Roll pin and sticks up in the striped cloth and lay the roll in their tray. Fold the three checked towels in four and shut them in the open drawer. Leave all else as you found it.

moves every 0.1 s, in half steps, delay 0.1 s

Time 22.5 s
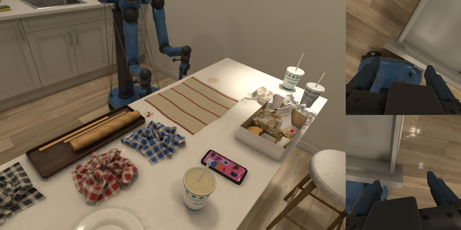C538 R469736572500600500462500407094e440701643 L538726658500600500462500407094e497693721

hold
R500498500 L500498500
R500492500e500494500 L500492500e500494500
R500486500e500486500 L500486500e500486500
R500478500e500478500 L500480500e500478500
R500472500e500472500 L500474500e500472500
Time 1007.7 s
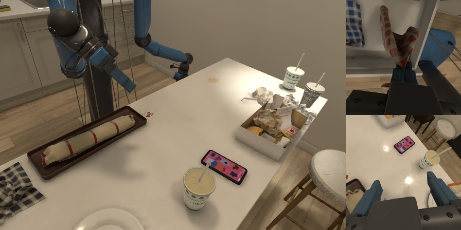C538 R475593393573567489526458413094e411611451 L522714582478597486434475429006e465623571

R500544502e500542502 L500542500e500542500
R500542502e500542500 L500540500e498540500
R500542500e500542500 L500542500e498540500
R498540500e500542500 L496542498e504542502
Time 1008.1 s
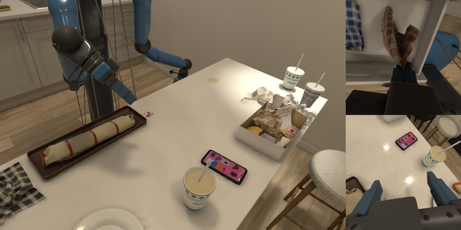C538 R475603394573567489526458413094e411620452 L522723582479597487434476429006e465632571

R500540500e500542500 L500540500e502542500
R500540500e500540500 L500540502e498540500
R500538500e500538498 L500538500e498540500
R498540500e500540500 L500538500e498540500
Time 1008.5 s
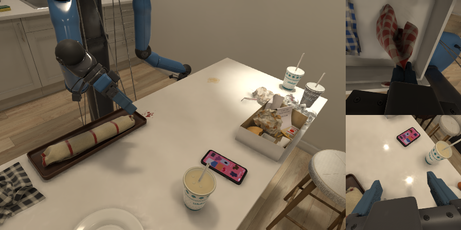C538 R475612393573567489526458413094e411630452 L522732583478597486434475429006e466641571

R500538500e500540500 L500538500e498540500
R500538500e500540498 L500538500e498540500
R500538500e500540498 L500540500e498542500
R500540500e500542500 L500540500e498542500
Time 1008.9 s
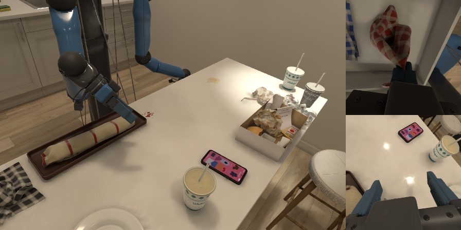C538 R475621393573567489526458413094e411639452 L522741582478597486434475429006e465650571

R500536500e500540498 L500536500e496542498
R500528500e504536494 L500528500e494540498
R500514500e502522494 L498516500e494526498
R500504500
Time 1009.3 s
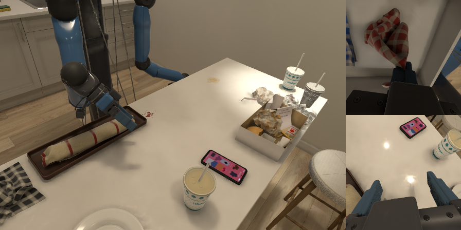C538 R475627393573567489526458413094e411646450 L522747582478597486434475429006e464658571

hold
hold
hold
hold
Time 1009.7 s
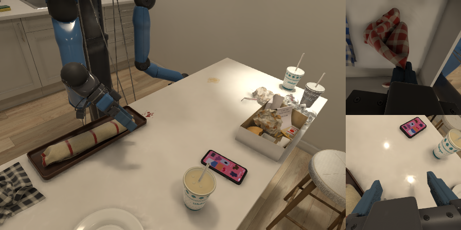C538 R475627393573567489526458413094e411646450 L522747582478597486434475429006e465658571

hold
hold
hold
hold
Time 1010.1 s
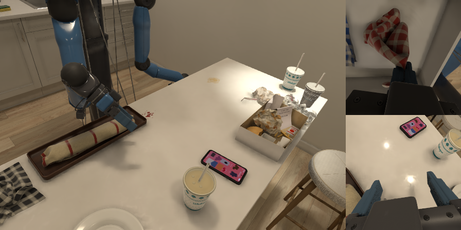C538 R475627393573567489526458413094e411646451 L522747582478597486434475429006e465658571

hold
hold
hold
hold
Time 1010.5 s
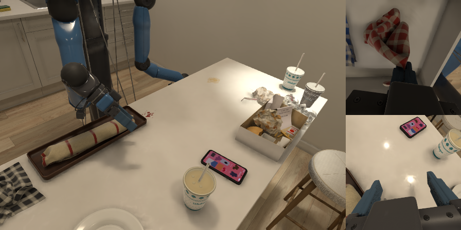C538 R475627393573567489526458413094e411646451 L522747582478597486434475429006e465658571

hold
hold
hold
hold
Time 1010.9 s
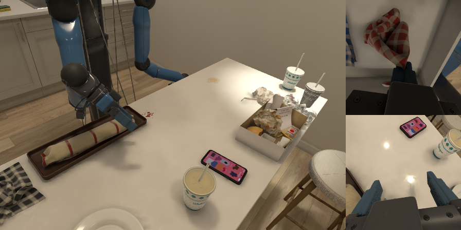C538 R475627393573567489526458413094e411646451 L522747582478597486434475429006e465658571

hold
hold
hold
hold
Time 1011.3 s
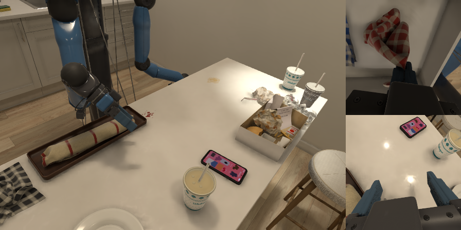C538 R475627393573567489526458413094e411646451 L522747582478597486434475429006e465658571

hold
hold
hold
hold
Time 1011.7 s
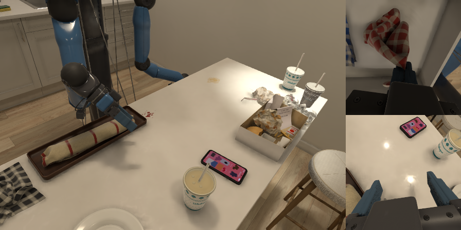C538 R475627393573567489526458413094e411646451 L522747582478597486434475429006e465658571

hold
hold
hold
hold
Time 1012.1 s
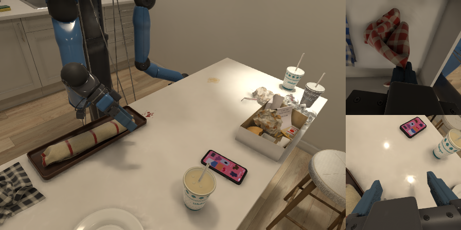C538 R475627393573567489526458413094e411646451 L522747582478597486434475429006e465658571

hold
hold
hold
hold
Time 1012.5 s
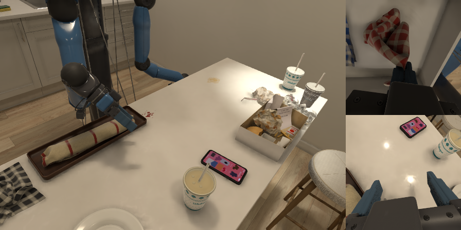C538 R475627393573567489526458413094e411646451 L522747582478597486434475429006e465658571

hold
hold
hold
hold
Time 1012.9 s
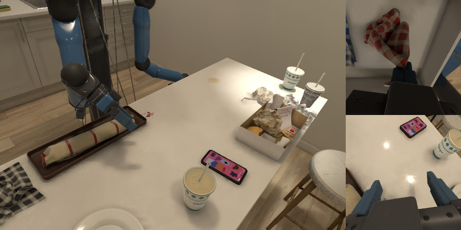C538 R475627393573567489526458413094e411646451 L522747582478597486434475429006e465658571

hold
hold
hold
hold
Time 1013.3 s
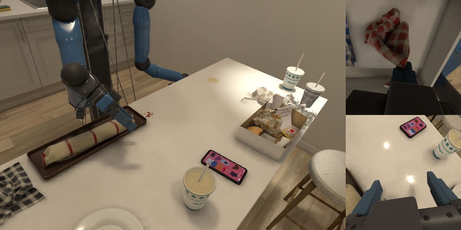C538 R475627393573567489526458413094e411646451 L522747582478597486434475429006e465658571

hold
hold
hold
hold
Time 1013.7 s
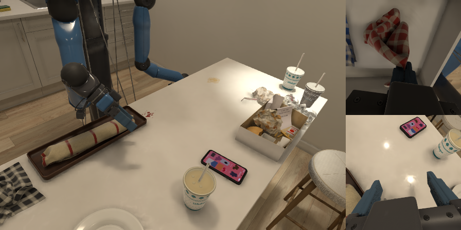C538 R475627393573567489526458413094e411646451 L522747582478597486434475429006e465658571

hold
hold
hold
hold
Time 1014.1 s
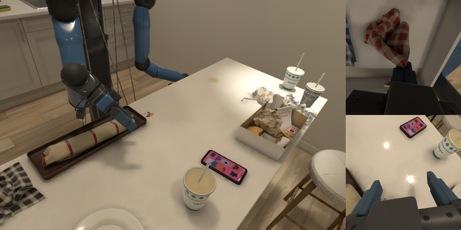C538 R475627393573567489526458413094e411646451 L522747583478597486434475429006e465658571

hold
hold
hold
hold
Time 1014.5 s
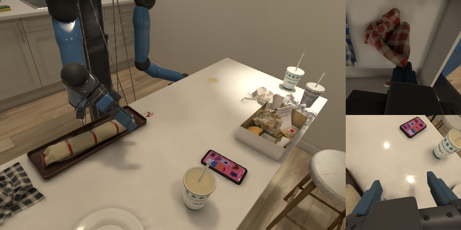C538 R475627393573567489526458413094e411646451 L522747582478597486434475429006e465658571

hold
hold
hold
hold
hold
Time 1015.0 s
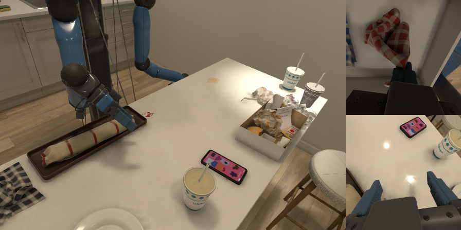C538 R475627393573567489526458413094e411646451 L522747582478597486434475429006e465658571

hold
hold
hold
hold
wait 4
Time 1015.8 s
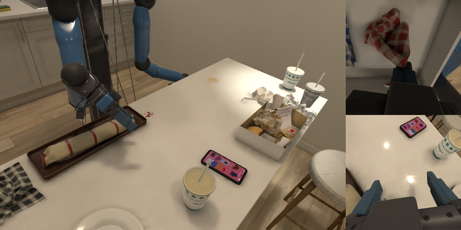C538 R475627393573567489526458413094e411646451 L522747582478597486434475429006e465658571

hold
hold
hold
hold
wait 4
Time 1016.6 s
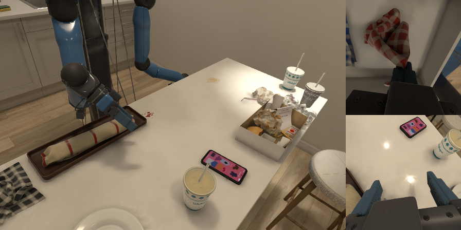C538 R475627393573567489526458413094e411646451 L522747582478597486434475429006e465658571

hold
hold
hold
hold
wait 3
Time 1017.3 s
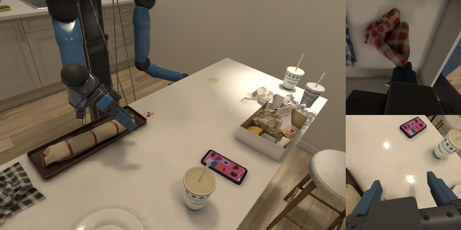C538 R475627393573567489526458413094e411646451 L522747582478597486434475429006e465658571

hold
hold
hold
hold
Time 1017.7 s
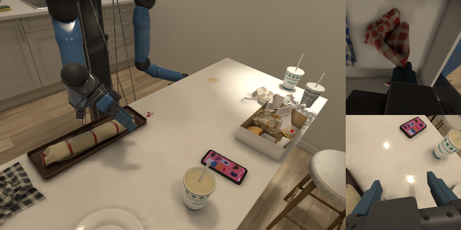C538 R475627393573567489526458413094e411646451 L522747582478597486434475429006e465658571

hold
hold
hold
hold
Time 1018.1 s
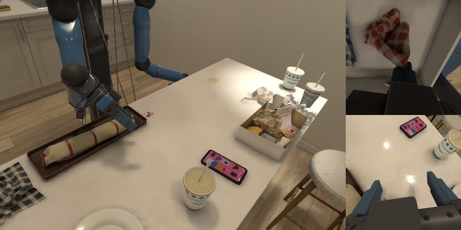C538 R475627393573567489526458413094e411646451 L522747582478597486434475429006e465658571

hold
hold
hold
hold
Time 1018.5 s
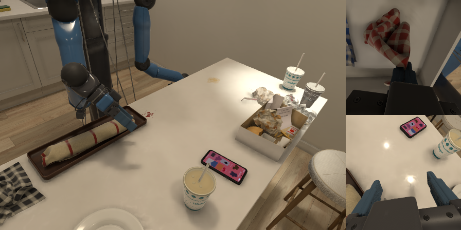C538 R475627393573567489526458413094e411646451 L522747582478597486434475429006e465658571

hold
hold
hold
hold
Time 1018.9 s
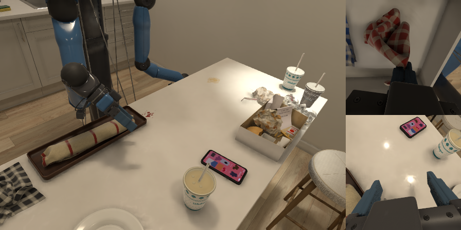C538 R475627393573567489526458413094e411646451 L522747582478597486434475429006e465658571

hold
hold
hold
hold
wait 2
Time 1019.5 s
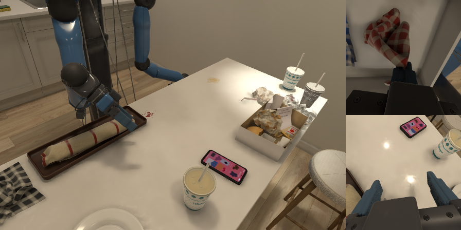C538 R475627393573567489526458413094e411646451 L522747582478597486434475429006e465658571

hold
hold
hold
hold
hold
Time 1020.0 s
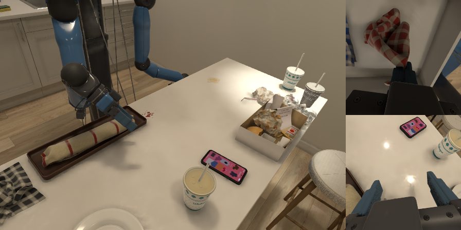C538 R475627393573567489526458413094e411646451 L522747582478597486434475429006e465658571

hold
hold
hold
hold
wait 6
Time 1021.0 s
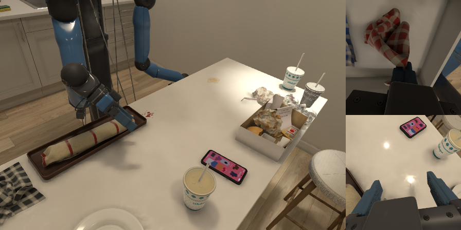C538 R475627393573567489526458413094e411646451 L522747582478597486434475429006e465658571

hold
hold
hold
hold
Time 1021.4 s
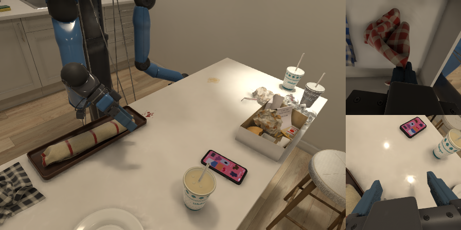C538 R475627393573567489526458413094e411646451 L522747582478597486434475429006e465658571

L504504500500500498500
L508508500500500496500
L512514499500500494500
L514520497500500494500
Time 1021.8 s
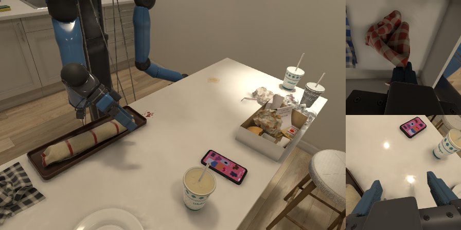C538 R475627393573567489526458413094e411646451 L524749582481597486434477429006e465658571

L518522497498500492500
L520522499497500490500
L522524501499500488500
L524524501499500488500
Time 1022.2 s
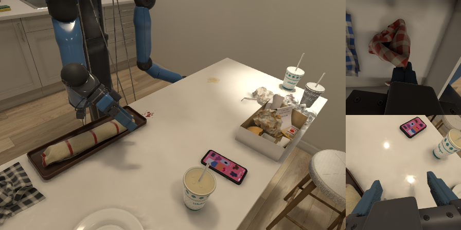C538 R475627393573567489526458413094e411646451 L528755582487598485432480429006e468658572

L526524501499500488500
L526524503499498486500
L526524503499498486500
L528524502501500488500
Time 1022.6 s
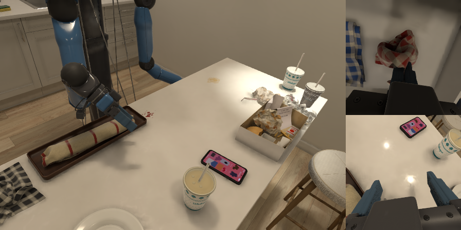C538 R475627393573567489526458413094e411646451 L534760582497599484431486429006e472658573

L530524502501500490500
L528522502499500490500
L524520503501498490500
L522520503503498490500
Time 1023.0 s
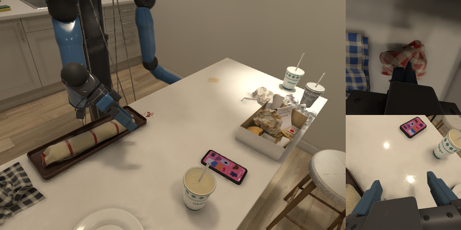C538 R475627393573567489526458413094e411646451 L540765583504599485431492428006e477657574

L522518503503500490500
L520516505504500492500
L514514503504498494500
L510508503
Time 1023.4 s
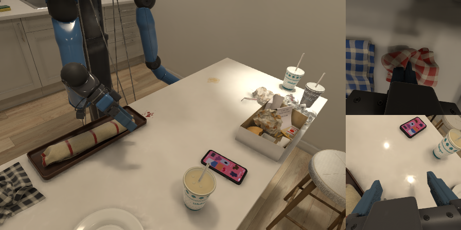C538 R475627393573567489526458413094e411646451 L544769584511599488431498427006e482657575

L504504502502500498500
hold
hold
hold
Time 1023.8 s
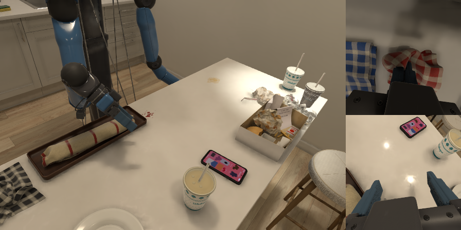C538 R475627393573567489526458413094e411646451 L545770584511599489431500427006e482657576

hold
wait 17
L502504504500500502500
L502508508502500502518
L502506506502500502500
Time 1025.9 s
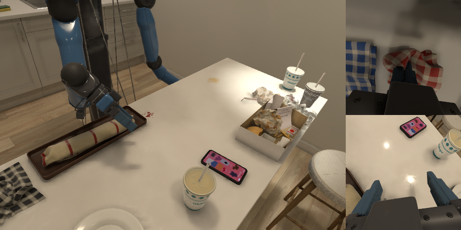C538 R475627393573567489526458413094e411646451 L545771584511599489431499427006e484656576

hold
hold
L498500500
hold
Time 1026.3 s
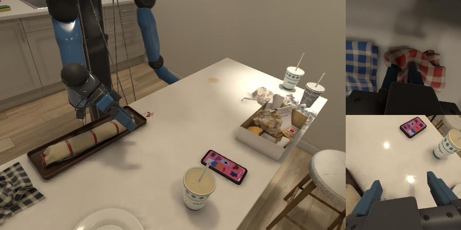C538 R475627393573567489526458413094e411646451 L545771585510599490431499427024e485656576

hold
hold
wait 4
L500486502
L500472506502500502500
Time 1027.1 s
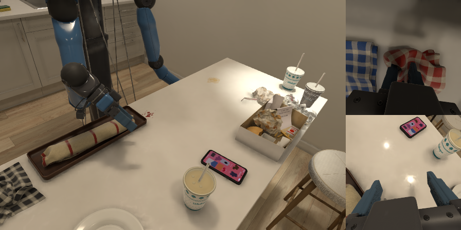C538 R475627393573567489526458413094e411646451 L545770585510599490431499427024e484656576

L498460508504500504500
L497454510504502504528
L493460512502514504500
L489468515502526504500
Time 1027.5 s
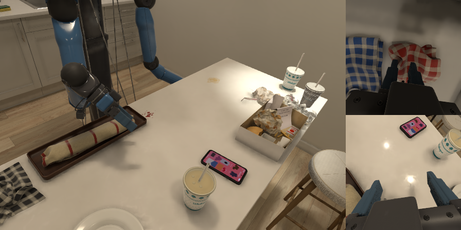C538 R475627393573567489526458413094e411646451 L544761587507599492428499431024e477657574

L485472517504532502500
L481476521504534502500
L481480521502534502500
L481484519502534504500
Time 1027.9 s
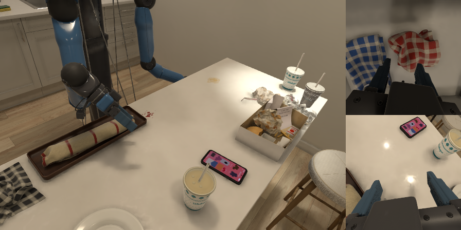C538 R475627393573567489526458413094e411646451 L541756591504600493415500448052e473658573

L485488517504536504500
L489492515504536502500
L490496509500534502500
L494498502500534500500
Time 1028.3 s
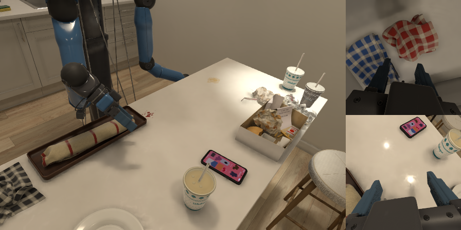C538 R475627393573567489526458413094e411646451 L538754594500600494404499473052e471658573

L496500502500534500500
L494500502500534500500
L496500500498534500500
L494500498498536500500
